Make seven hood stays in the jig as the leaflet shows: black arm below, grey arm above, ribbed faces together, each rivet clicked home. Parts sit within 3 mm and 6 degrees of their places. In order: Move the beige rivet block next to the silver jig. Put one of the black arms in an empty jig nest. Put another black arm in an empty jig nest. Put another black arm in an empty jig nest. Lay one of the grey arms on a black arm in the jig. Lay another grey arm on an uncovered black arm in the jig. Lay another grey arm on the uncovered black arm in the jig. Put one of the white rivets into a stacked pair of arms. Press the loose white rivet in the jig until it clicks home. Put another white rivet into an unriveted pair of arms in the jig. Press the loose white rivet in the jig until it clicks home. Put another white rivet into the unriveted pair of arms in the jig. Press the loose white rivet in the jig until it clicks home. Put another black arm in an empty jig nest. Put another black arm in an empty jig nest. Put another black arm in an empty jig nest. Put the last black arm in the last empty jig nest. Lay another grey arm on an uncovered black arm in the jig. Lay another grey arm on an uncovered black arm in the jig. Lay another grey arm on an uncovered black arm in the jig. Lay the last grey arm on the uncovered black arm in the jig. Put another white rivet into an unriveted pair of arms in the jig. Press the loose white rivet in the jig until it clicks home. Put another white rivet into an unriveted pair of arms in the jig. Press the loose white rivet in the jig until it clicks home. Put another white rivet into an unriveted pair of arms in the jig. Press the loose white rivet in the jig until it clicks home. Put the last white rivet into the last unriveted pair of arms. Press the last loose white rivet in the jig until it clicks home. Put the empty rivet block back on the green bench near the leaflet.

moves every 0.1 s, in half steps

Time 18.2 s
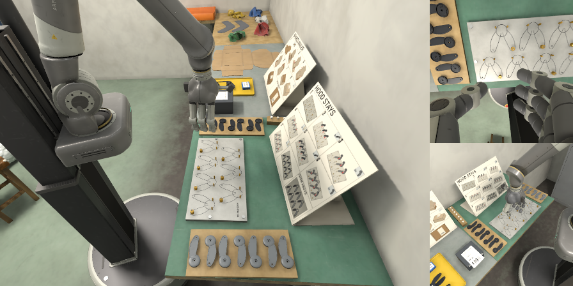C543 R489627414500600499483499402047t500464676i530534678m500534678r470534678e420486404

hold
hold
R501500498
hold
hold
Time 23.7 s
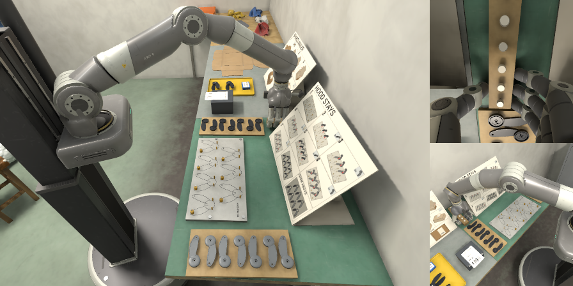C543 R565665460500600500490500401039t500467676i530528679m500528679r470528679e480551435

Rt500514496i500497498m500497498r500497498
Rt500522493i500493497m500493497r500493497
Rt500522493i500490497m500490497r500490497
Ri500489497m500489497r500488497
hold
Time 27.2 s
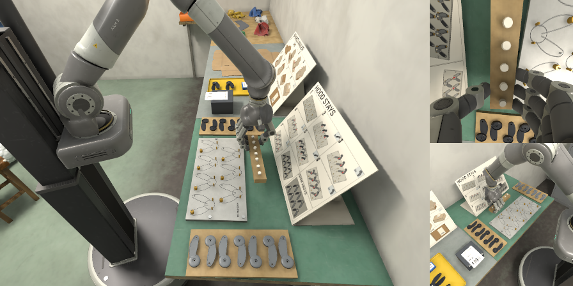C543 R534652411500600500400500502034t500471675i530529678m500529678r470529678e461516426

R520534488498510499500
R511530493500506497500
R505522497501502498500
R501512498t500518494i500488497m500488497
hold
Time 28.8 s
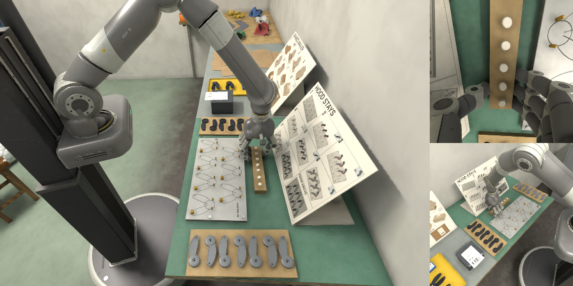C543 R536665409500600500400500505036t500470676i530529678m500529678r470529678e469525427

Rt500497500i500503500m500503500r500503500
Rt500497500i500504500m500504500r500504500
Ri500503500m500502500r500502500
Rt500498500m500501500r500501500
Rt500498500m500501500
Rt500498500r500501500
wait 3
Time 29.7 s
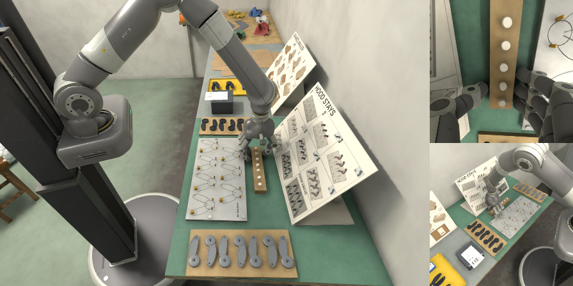C543 R536665409500600500400500505046t500464676i530534678m500534678r470534678e469525427

R498480499
R497460500
R493442505500496500500
R490436510500490500500
R485444516499476502500
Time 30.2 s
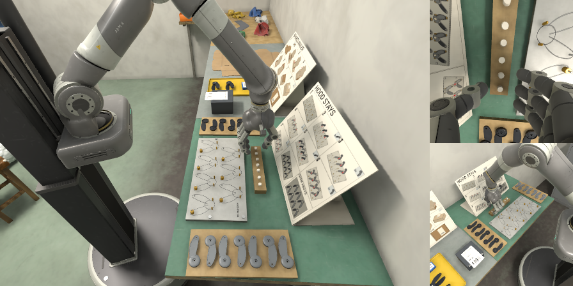C543 R535655410501600500400501503046t500464676i530534678m500534678r470534678e463518427

R477460520499462502500
R468470528499448502500
R461472536500434500500e466462478
R456476539500426500500
R455480541499422502500
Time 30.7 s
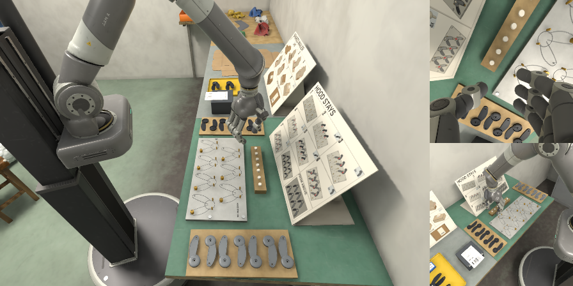C543 R525645419501600500414501449046t500464676i530534678m500534678r470534678e453508422

R454484542500420503500
R455488541502420501500
R457492538500424500500
R460496537500430500500
R465500534500442503500
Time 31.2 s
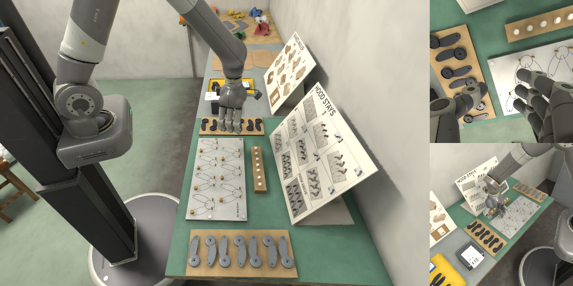C543 R513642430501600500471500404046t500464676i530534678m500534678r470534678e445501419

R473504527500456503500
R481510518500470500500
R484512513500480500500
R491508508
hold
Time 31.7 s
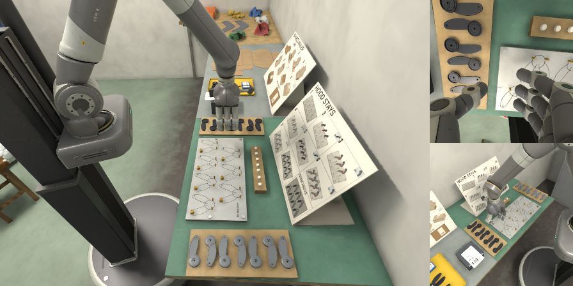C543 R508644435500600500498500400046t500464676i530534678m500534678r470534678e444501419

hold
hold
Rt500499500i500501500r500501500
Rt500491503i500513502m500508503r500512502
Rt500473506i500538503m500526505r500537503
Rt500455503i500573489m500542503r500573490
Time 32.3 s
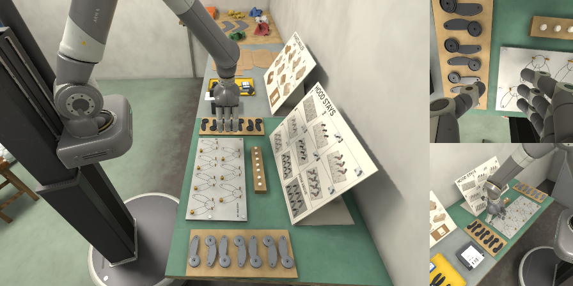C543 R508644435500600500498500400065t500455679i530549681m500544681r470548681e444501419

Rt500453497i500567483m500542498r500567483
Rt500469496i500544482m500532495r500544482
Rt500485496i500519489r500517490
Rt500490497i500511492r500513491
Rt500495498i500509493r500509493
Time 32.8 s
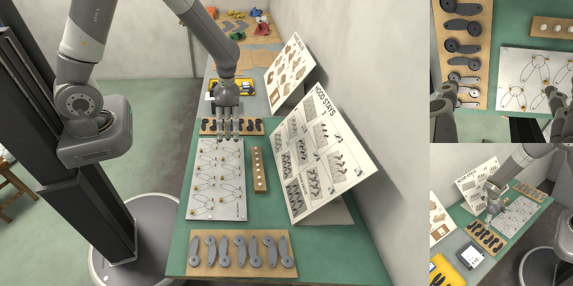C543 R508644435500600500498500400152t500410677i530619662m500590679r470618663e444501419

R499498502500498500500t500501498m500497499
R495496503500494500500t500512499m500488499
R491492508500488500500
R488490511500484500500t500510499m500489500
R487492513500480500500t500508500m500488500
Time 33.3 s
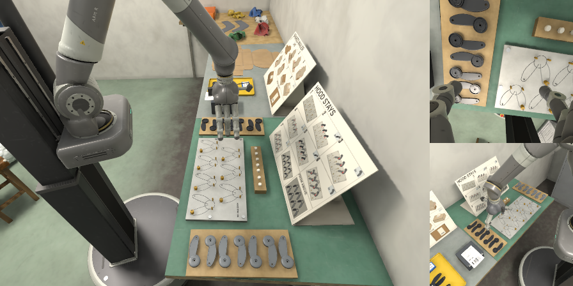C543 R506642436500600500506500400134t500420676i530625657m500577678r470624657e443500418

R483496515500476500500t500507500m500488500
R482496516500472500500t500507500m500488500
R479496519500466500500t500507500m500488500
R477498523500460500500t500507499m500488500
R474502523500456500500t500508499m500488500
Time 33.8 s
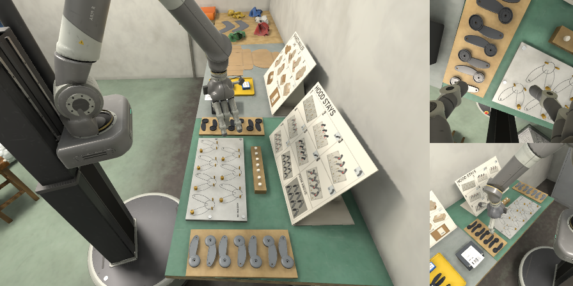C543 R501641441501600500536500407105t500430676i530625657m500558678r470624657e440498418

R473502524500452500500t500508500m500488500
R472502526500452500500t500509500m500488500
R472502526500452500500t500510500m500488500
R472506526500450500500t500510500m500488500
R472508526500450500500t500510500m500488500
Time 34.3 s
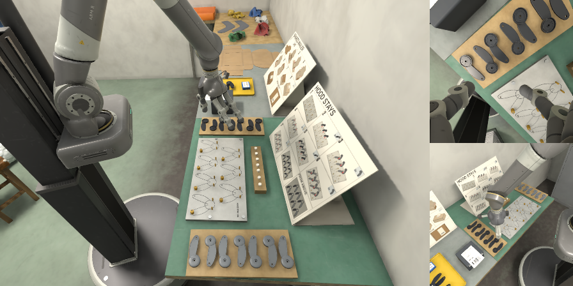C543 R493642448501600500575499434074t500443676i530625657m500540678r470624657e438497417

R472508526500452500500t500509500m500488500
R472508526500452500500t500511500m500488500
R473510524500456500500t500512500m500488500
R475512521500460500500t500512500m500488500
R478512521500464500500t500512500m500489500
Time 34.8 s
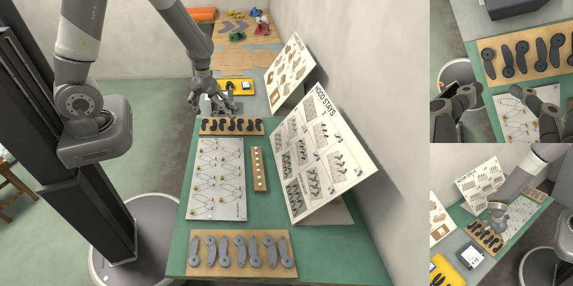C543 R486645455502600500596498472041t500458676i530625657m500522678r470624657e438497418

R481512518500466500500t500512500m500495500
R483512515500472500500t500512500m500496500e510506500
R484514513500478500500t500513500
R488514508500484500500t500513500
R491516508500488500500t500509500
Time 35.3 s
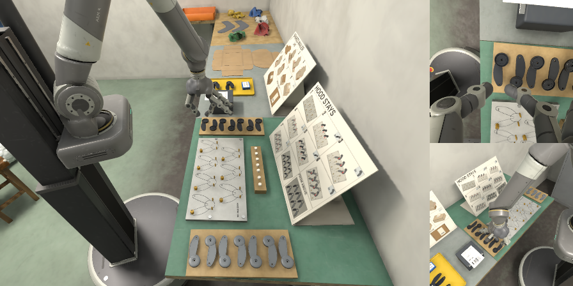C543 R481649459502600500600498497017t500475676i530625657m500515678r470624657e440499420

R495516506500492500500t500502499i500499501m500494498r500499501
R496514505500496500500t500503500i500499500m500499500r500500499
R496508502t500503499m500497499r500500499
Rt500507498i500498502m500494497r500497502
R500500500t500501500i500503497m500501500r500501499
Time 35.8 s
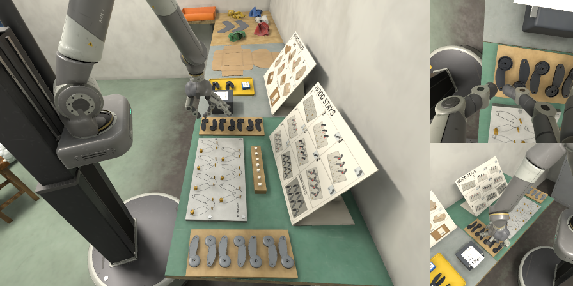C543 R480652460502600500600498501006t500482675i530620661m500511677r470623658e441500421

Rt500502499i500503497m500498499r500499501
R502504501t500500501i500505496m500505502r500502499
R503522502500496500500r500502499
R505542504
R505544504500498500500i500504496
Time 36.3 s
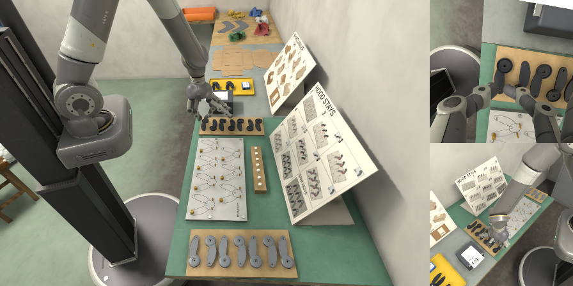C543 R481657461502600500600498503007t500483676i530622659m500514678r470625657e445503424

R500534503
R498524499
R500518497i500504496
R500510500
hold
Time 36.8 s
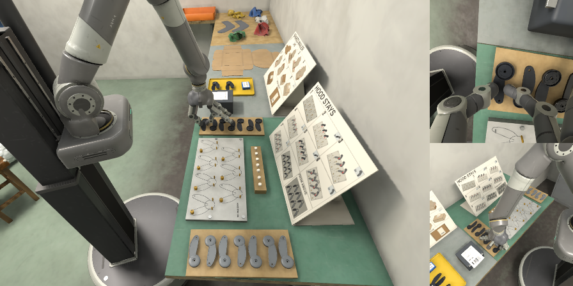C543 R481663461502600500600498503008t500483676i530622660m500514678r470625657e448506428

hold
Rt500505500i500503497m500496500
hold
Rt500505500m500496500
Rt500499500m500495500
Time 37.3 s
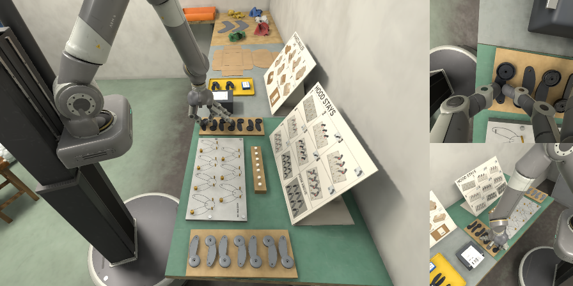C543 R481663461502600500600498503001t500487676i530621660m500511678r470625657e448506428

Rt500502499i500503497m500497499
Ri500501499m500496498r500496503
Rt500503499i500499501r500495505
Ri500499501r500495505
Ri500499501r500493506
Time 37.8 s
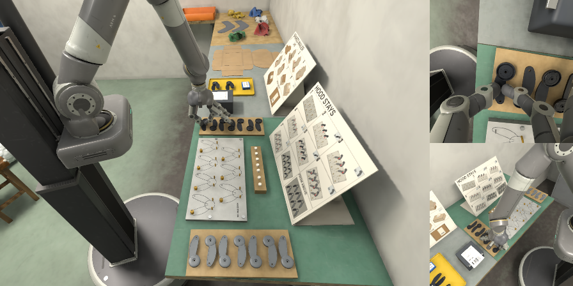C543 R481663461502600500600498503000t500486676i530619662m500510678r470621660e448506428

Rr500496504
hold
R501490498
R502470497
R504458488500506500500i500499501
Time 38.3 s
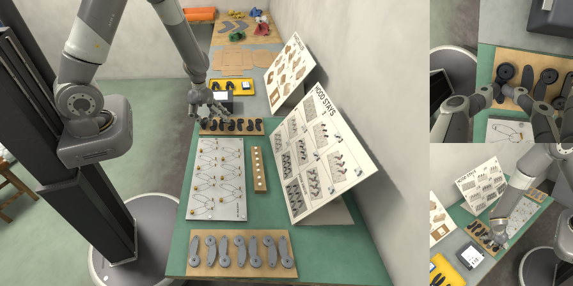C543 R481660461502600500600498504000t500486676i530618663m500510678r470615665e446505426

R510456472500518500500
R518462455500534500500
R523468442500546500500
R528474433500558500500
R531480422500568500500
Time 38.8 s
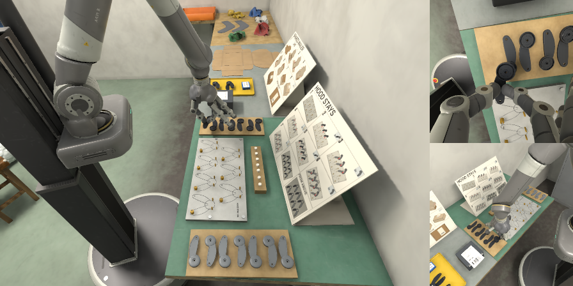C543 R485651450502600499597498474000t500486676i530617663m500510678r470615665e440498417

R533484416500574500500
R534488415500576500500
R534492415500576500500
R533496416498576499500
R534500415497578500500
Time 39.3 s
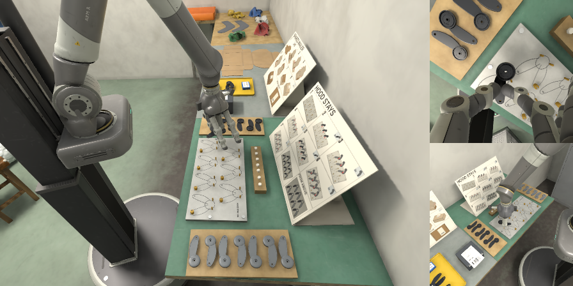C543 R496647424501600498548498413000t500486676i530617664m500510678r470615665e440497412

R534502415497576500500
R533506416498576499500e524510486
R532512418498574499500
R531516422497566500500
R527518434497556500500
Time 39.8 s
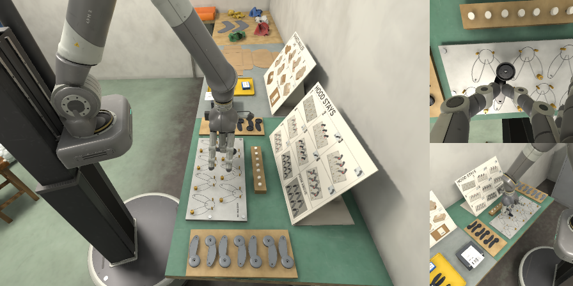C543 R505650401499600497479497402000t500486676i530617664m500510678r470615665e448500409

R521522448500544500500
R516530457500530500500
R511532470498518499500
R504532488
R501522498
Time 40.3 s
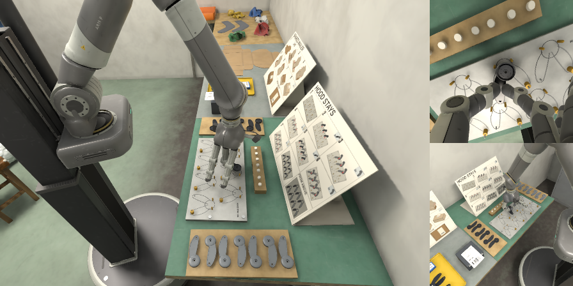C543 R509658392498600497454497411000t500486676i530617664m500510678r470615665e457506407

R500510500
hold
hold
hold
R500502500
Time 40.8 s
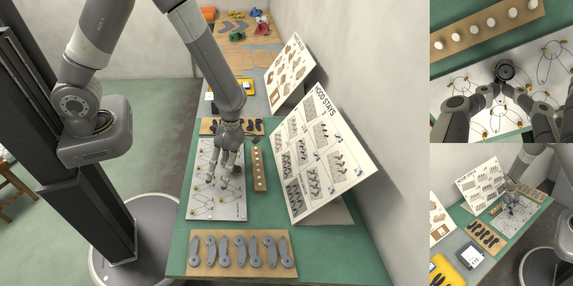C543 R509659392498600497454496411000t500486676i530617664m500510678r470615665e458507408

R500504500
R500508500
R502510501
R500510500
R500508500
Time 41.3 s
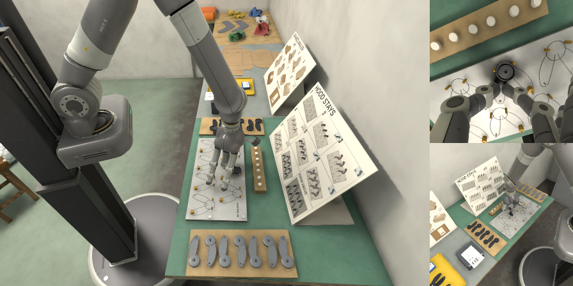C543 R509661392498600497454496411000t500486676i530617664m500510678r470615665e459508408

R500506500
R500504500
hold
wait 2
Rm500497499r500502498
Rt500500499i500503497m500500499r500505496
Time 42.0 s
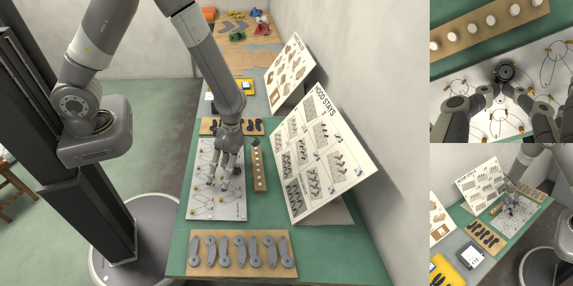C543 R509662392498600497454496411000t500486676i530617664m500510678r470614666e460509408

Rt500498500i500505495m500503500
Rt500497500i500507494m500504500
Ri500506495r500505496
Rr500505495
R500490500t500499500
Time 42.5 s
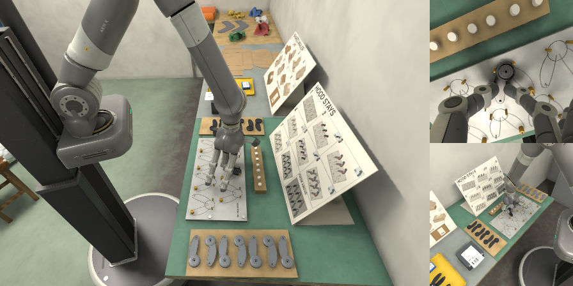C543 R509662392498600497454496411007t500484676i530624657m500514678r470621661e460509408

R499470504r500505496
R496456515500492500500
R492452532500478500500r500505496
R491458549500462500500r500504496
R487466564500446500500r500502498
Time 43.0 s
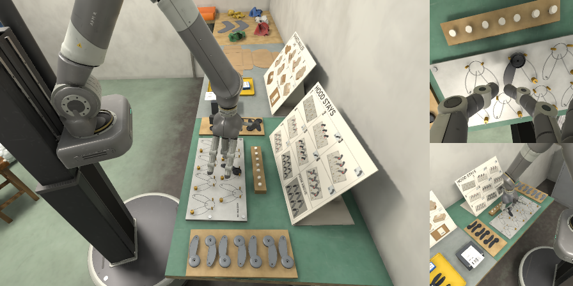C543 R507651400500600497475497403008t500483676i530624658m500514678r470624657e451502409

R483472576500434500500
R481476585502426501500
R482482590500420503500
R482486590502418501500
R482490590502418501500
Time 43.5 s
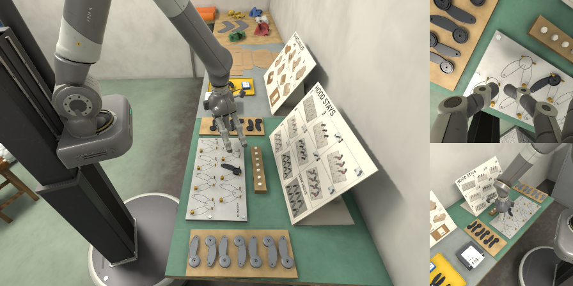C543 R502645424502600497548497412008t500483676i530624658m500514678r470625657e442498412

R482494590502418501500
R481498592502418501500
R481502592502418501500
R482506588502422501500e513510510
R484510582502430501500e517514511
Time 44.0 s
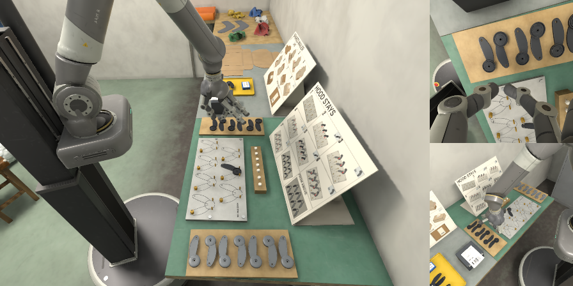C543 R497645447502600499594498465008t500483676i530624658m500514678r470625657e443499416

R487514568502442501500e519514515
R489516555500454500500
R493520541501468498500
R494524526503484500500
R497520513502494501500
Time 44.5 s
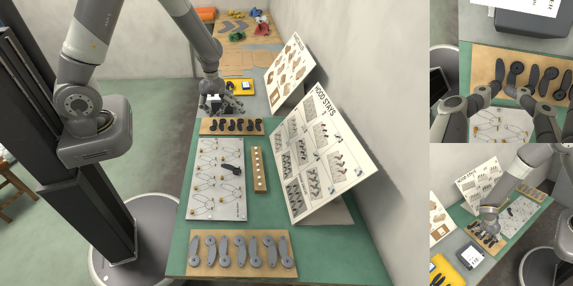C543 R494651461502600500600498504008t500483676i530624658m500514678r470625657e447503421

R499510504
hold
hold
hold
R502522501
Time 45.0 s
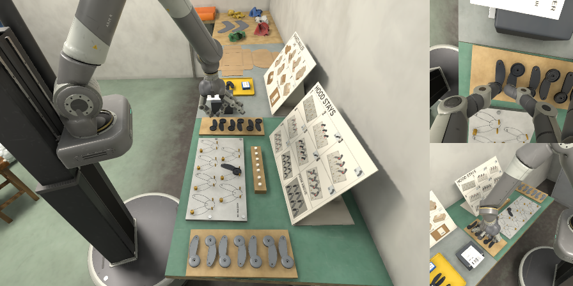C543 R494652462502600500600498505008t500483676i530624658m500514678r470625657e448504421

R502544501500502500500
R502546501
R499534502
R498524499
R501518498
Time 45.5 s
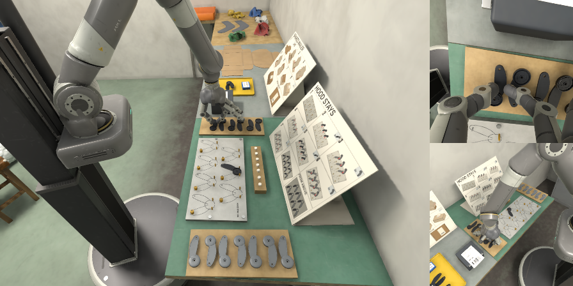C543 R494662462501600500600499504008t500483676i530624658m500514678r470625657e454510426

R500510500
hold
hold
hold
Rt500505500m500495500
hold
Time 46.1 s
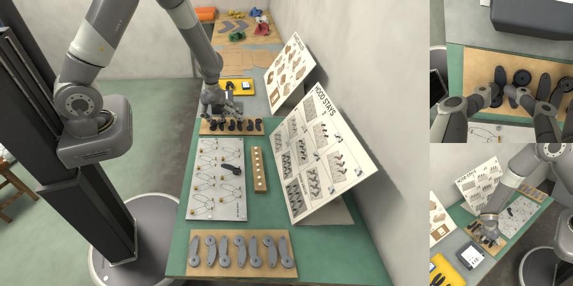C543 R494663462502600500600498504006t500484676i530624658m500513678r470625657e454510426

Rt500505500m500495500
Rt500505500m500495500
Rt500502499i500499500m500496498r500498502
Ri500497502r500494505
Rt500502498i500496503m500495497r500493506
